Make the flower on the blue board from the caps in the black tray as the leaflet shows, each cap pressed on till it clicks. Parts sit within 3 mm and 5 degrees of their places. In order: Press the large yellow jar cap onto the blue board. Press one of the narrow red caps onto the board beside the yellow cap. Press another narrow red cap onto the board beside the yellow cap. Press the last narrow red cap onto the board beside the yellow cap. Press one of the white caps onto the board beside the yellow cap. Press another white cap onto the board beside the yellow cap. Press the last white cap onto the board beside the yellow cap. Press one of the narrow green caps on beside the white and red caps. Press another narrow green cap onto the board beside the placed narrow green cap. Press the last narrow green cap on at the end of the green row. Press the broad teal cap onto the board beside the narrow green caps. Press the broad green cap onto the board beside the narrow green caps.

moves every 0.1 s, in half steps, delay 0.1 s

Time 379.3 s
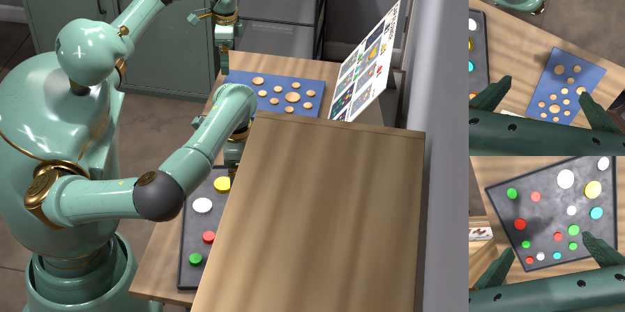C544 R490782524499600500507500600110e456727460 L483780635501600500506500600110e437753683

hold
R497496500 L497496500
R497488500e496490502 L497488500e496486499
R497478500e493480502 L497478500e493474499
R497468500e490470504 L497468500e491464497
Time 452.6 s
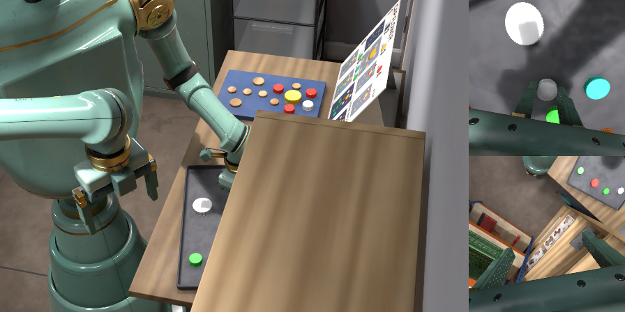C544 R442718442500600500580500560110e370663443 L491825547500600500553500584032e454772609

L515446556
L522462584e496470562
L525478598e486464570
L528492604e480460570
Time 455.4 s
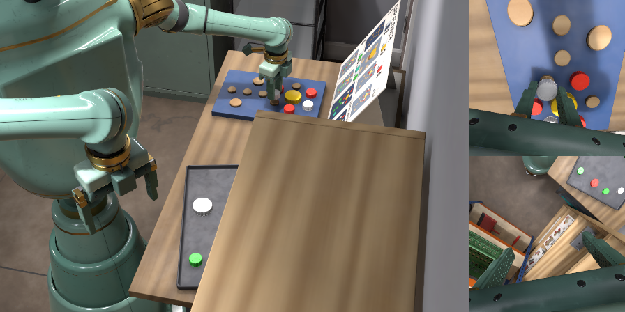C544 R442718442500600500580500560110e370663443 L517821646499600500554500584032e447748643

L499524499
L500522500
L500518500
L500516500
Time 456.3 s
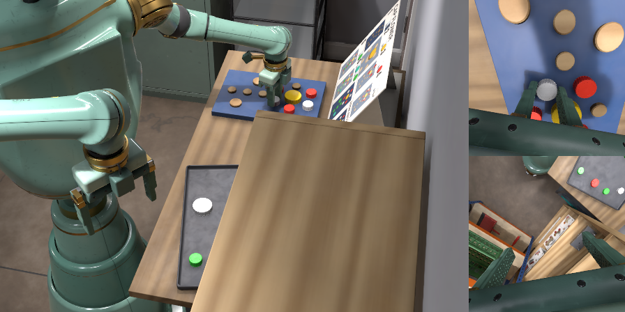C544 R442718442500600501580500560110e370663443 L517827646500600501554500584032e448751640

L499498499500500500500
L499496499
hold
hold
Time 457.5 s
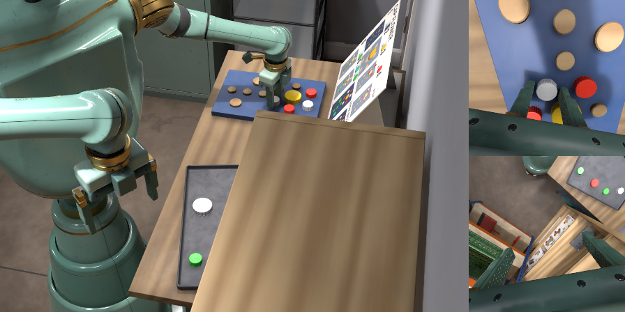C544 R442718442500600500580500560110e370663443 L517827646500600501554499584040e448751640

L501452479
L503450456500502500511e493488510
L507462429499504501500e504498501
L508478408499504501500e514506494
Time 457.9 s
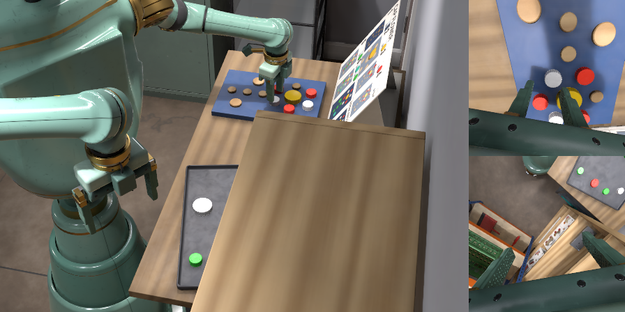C544 R442718442500600500580500560110e370663443 L518817641500600501555499584051e446747643

L509490395500504500500
L510498394499504501500
L509500395499504501500
L507500394499504501500
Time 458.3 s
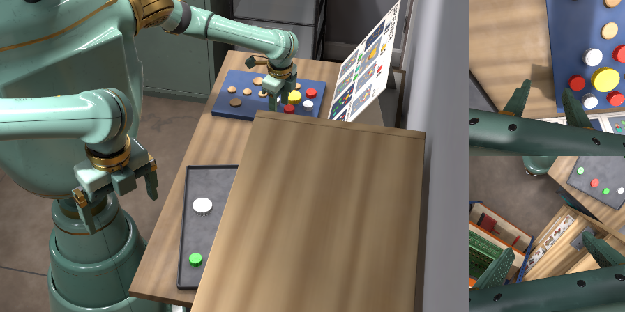C544 R442718442500600500580500560110e370663443 L520814620500600501557499582051e451749641

L507500394497504500500e542522471
L507498394497504500500e543524464
L507498394500506500500e549520461
L509500395500506500500e553520456
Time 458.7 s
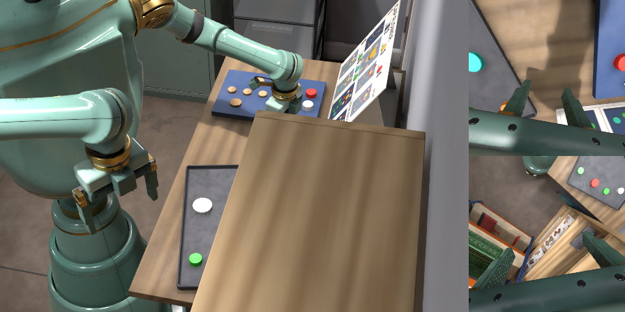C544 R442718442500600500580500560110e370663443 L521814596500600501559500580051e460754635

L509500395497504500500e553520451
L509498395497504500500e550520442
L507498394499504501500e547522434
L507498394499504501500e544522428
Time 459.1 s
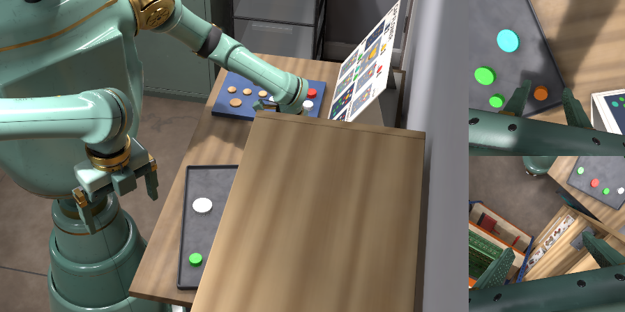C544 R442718442500600500580500560110e370663443 L523814573500600501562499578051e472758624

L507498394497506500500e538522423
L507498394499506499500e532520417
L507498394499504499500e526516412
L507498394497504500500e522512408
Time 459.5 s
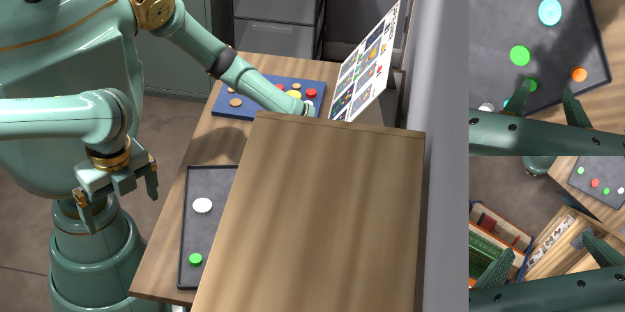C544 R442718442500600500580500560110e370663443 L525814549500600501565499576051e481763606

L506498395497504500500e518508406
L508500397499504499500
L508502399499504499500
L505506405499504499500
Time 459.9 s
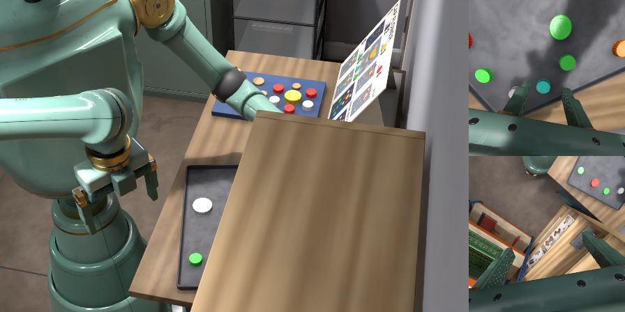C544 R442718442500600500580500560110e370663443 L527814526500600500567500574051e486764585

L505514422499504499500
L503520442499504499500
L501524467499504499500
L501524487
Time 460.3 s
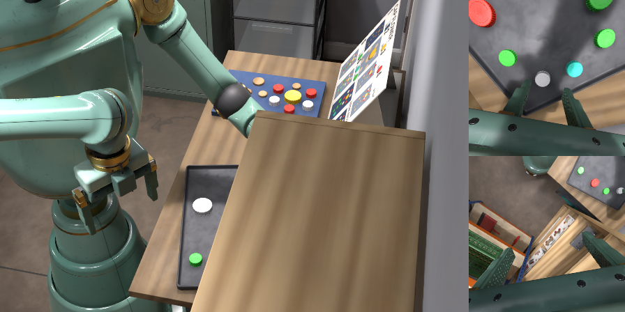C544 R442718442500600500580500560110e370663443 L528817508500600501569500572051e487761567

L500514497497502500500
hold
hold
hold
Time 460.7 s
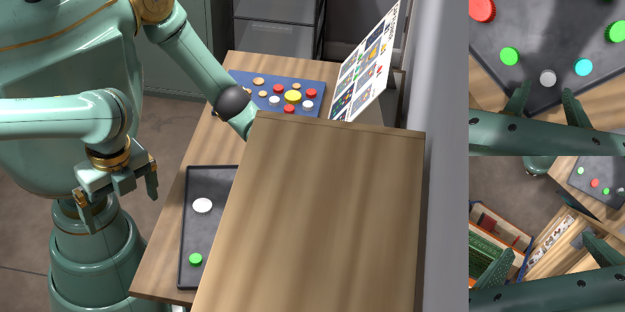C544 R442718442500600500580500560110e370663443 L529820506500600500571500571051e487761566

L500516503
L499530504
L497534503
L499536501
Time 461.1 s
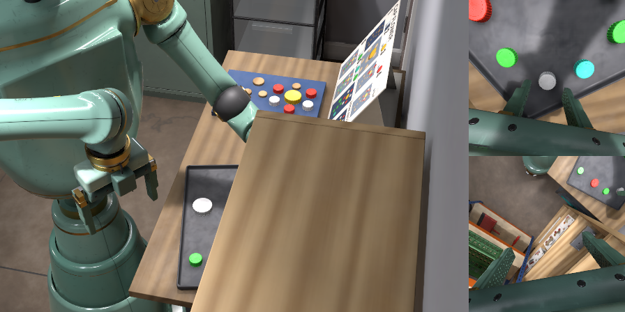C544 R442718442500600500580500560110e370663443 L529824507500600500571500571051e487761566

L500530503
L500522503
L499512501
hold
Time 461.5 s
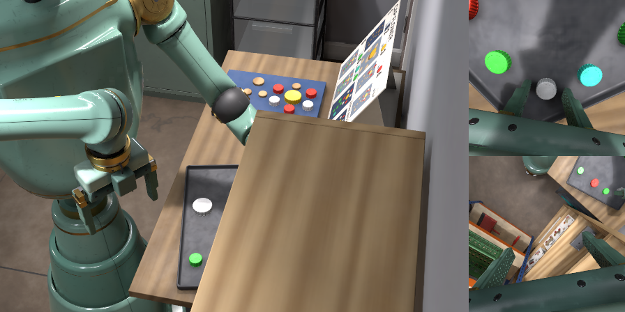C544 R442718442500600500580500560110e370663443 L529831507500600500571500571051e486761564

hold
L500500500500500500460
L500500500500500500460
L500500500500500500460
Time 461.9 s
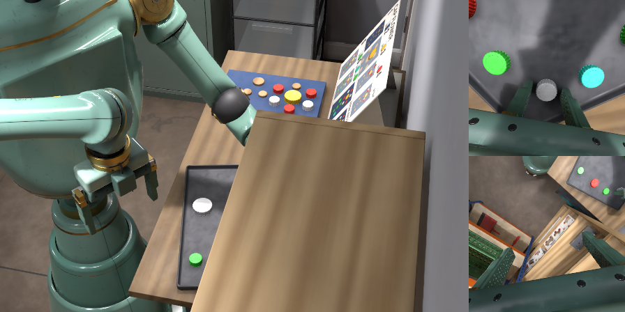C544 R442718442500600500580500560110e370663443 L529831507500600500571500571032e486761564

L499498501500500500490
L499498501500500500490
L500500500500500500490
L500500500
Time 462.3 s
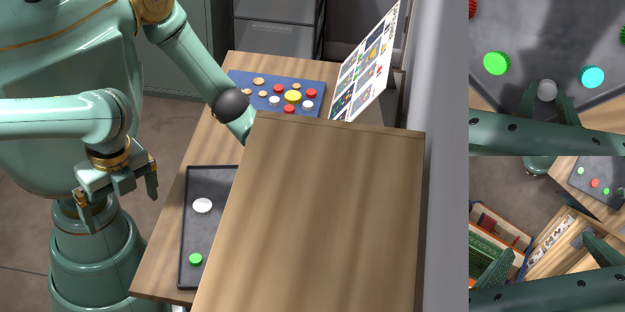C544 R442718442500600500580500560110e370663443 L528831507500600500571500571030e486761564

hold
hold
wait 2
L500480500
L500460503
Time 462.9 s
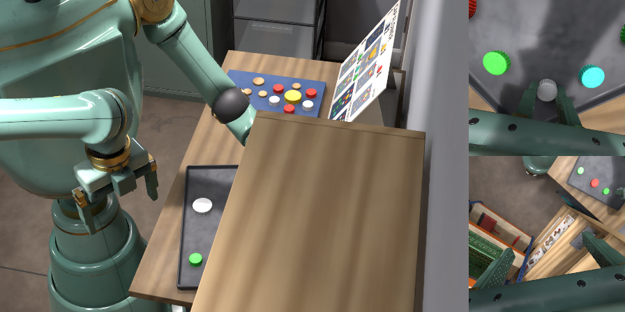C544 R442718442500600500580500560110e370663443 L528831507500600500571500571030e486761564

L500446511
L501438525500502500500
L497444555
L498458584501504501500
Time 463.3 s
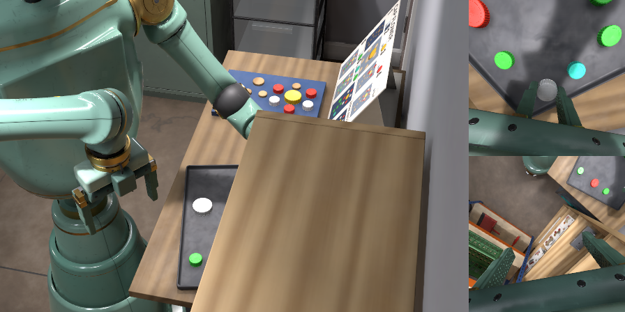C544 R442718442500600501580500560110e370663443 L528819511501600499571500570030e487762569

L499478599
L498492603501502501500
L497498605501504501500
L497500605
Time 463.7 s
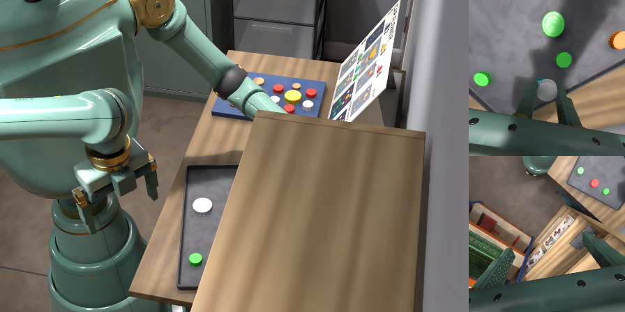C544 R442718442500600501580500560110e370663443 L528814532501600499573500568030e486763589

L498500606501502501500e482486591
L498500606501504501500e477482585
L498500606e474478583
L500500605500504500500e472476578
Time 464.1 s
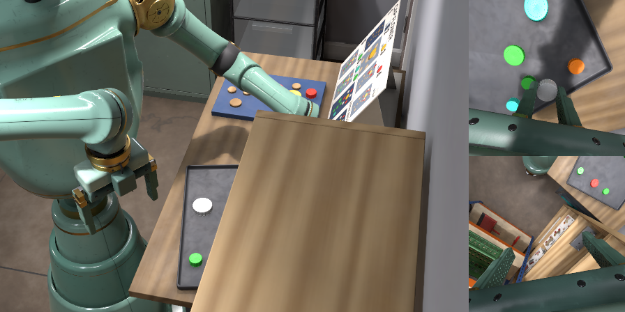C544 R442718442500600501580500560110e370663443 L527814555500600500575500566030e482760610

L501500603e468476571
L502500605500504500500e465474563
L502500605e464476555
L502500602503502500500e463480548
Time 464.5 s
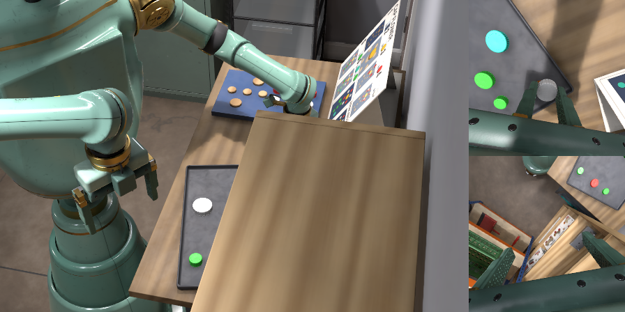C544 R442718442500600501580500560110e370663443 L528814578500600499577501564030e475755626

L502500602503504500500e464482540
L505500602501504499500
L507502603501504499500
L507500603
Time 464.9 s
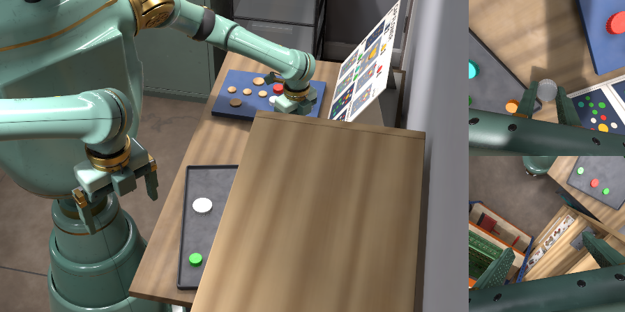C544 R442718442500600501580500560110e370663443 L529814601500600499579500561030e466750636

L507500603500504500500
L508500602e481490515
L508500602501502499500e486492512
L508500602503504500500e493490510
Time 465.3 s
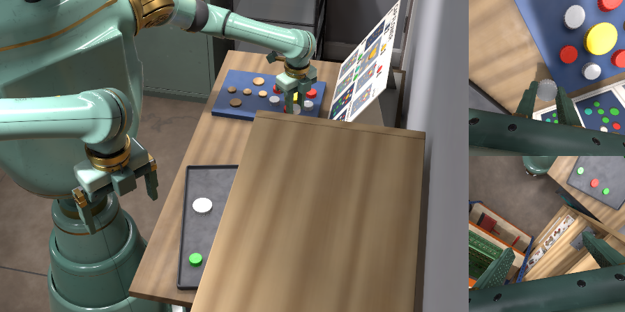C544 R442718442500600500580500560110e370663443 L531814624500600499581501559030e461747641

L509500603503504500500
L511500602501502499500
L511500599501504499500
L509502592
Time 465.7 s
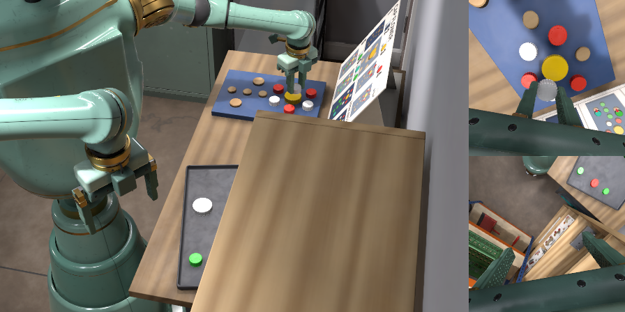C544 R442718442500600500580500560110e370663443 L533814647500600499582501557030e461744643

L507508576503502500500
L507512559503502500500
L505514538501504499500
L502516521
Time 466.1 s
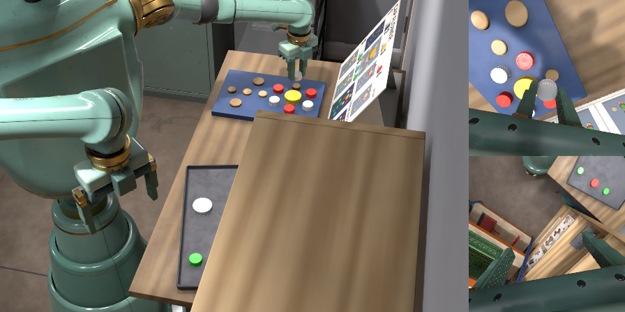C544 R442718442500600500580500560110e370663443 L534816662500600499584501555030e467742642

L502510507
hold
hold
hold
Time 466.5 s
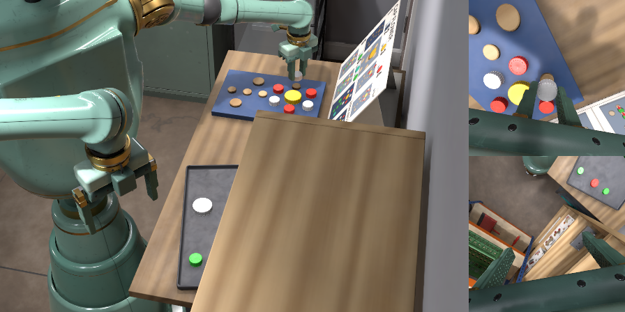C544 R442718442500600500580500560110e370663443 L535818664500600500584500554030e469742641

hold
hold
L500500500
hold
L501500499
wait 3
L500512500
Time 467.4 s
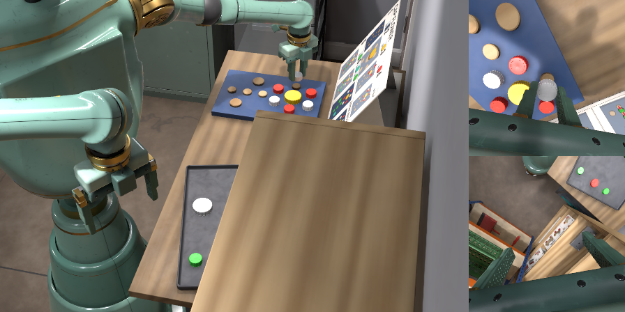C544 R442718442500600500580500560110e370663443 L535818664500600500584500554030e469743641

L500524500
L500526500
L499524501
L499522501
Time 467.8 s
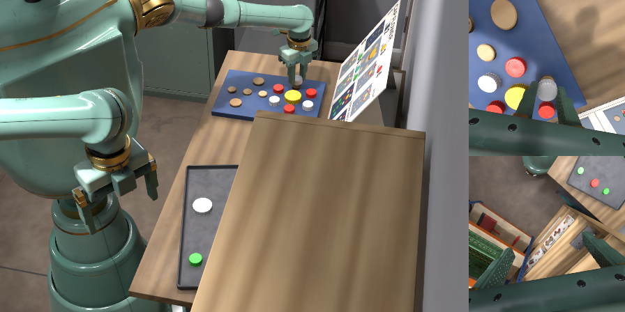C544 R442718442500600500580500560110e370663443 L535823664500600499584500554030e471744639

L500520500
L500518500
L500516500
L500516500
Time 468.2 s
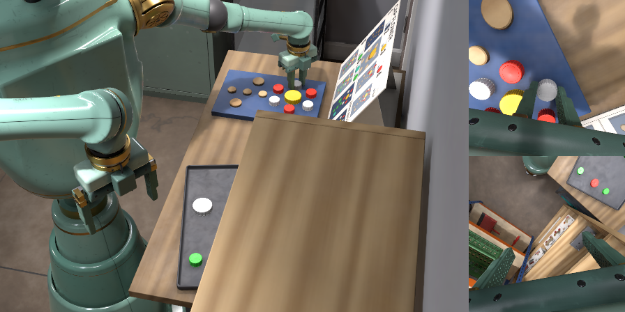C544 R442718442500600500580500560110e370663443 L535827664500600499584500554030e473745637

L500518500500500500500
hold
hold
L500508500
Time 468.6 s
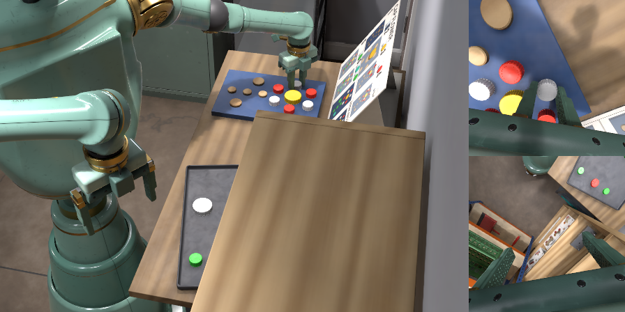C544 R442718442500600501580500560110e370663443 L535827664500600500584500554030e475745636

L499498499
L499496499500500500500
hold
hold
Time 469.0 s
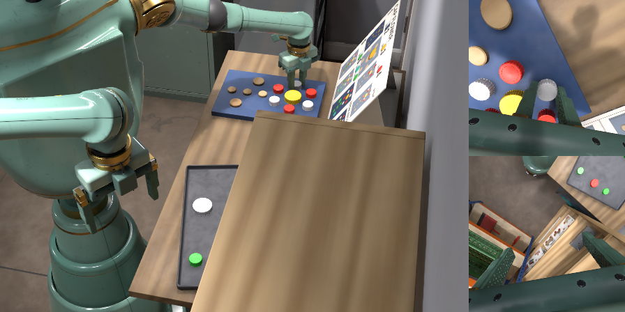C544 R443718442500600500580500560110e370663443 L535827664500600500584500554030e473745637

hold
hold
L500498500
L500500500500500500515
L500500500501500499510
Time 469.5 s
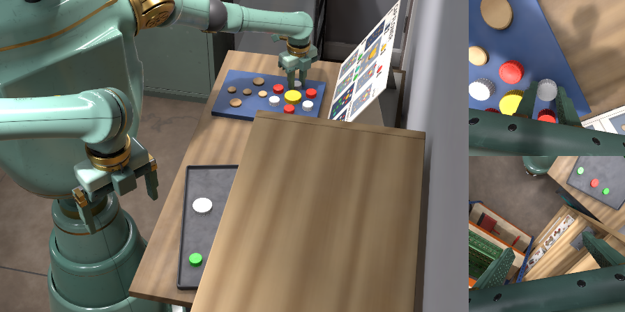C544 R442718442500600500580500560110e370663443 L535827664500600500584500554032e473745637

hold
hold
L499496499
L499480499
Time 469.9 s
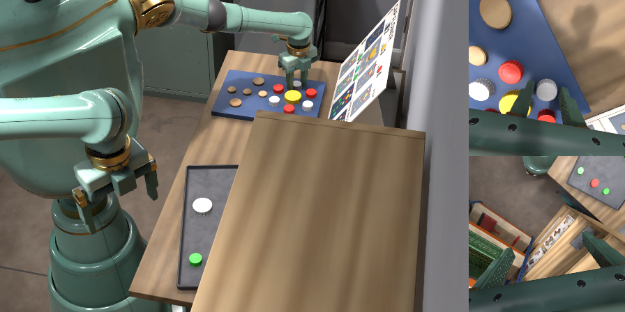C544 R442718442500600500580500560110e370663443 L535827664500600501584499554040e472745637

L499464499
L497452483499496501500
L496450463499494501511
L496462435500494500500
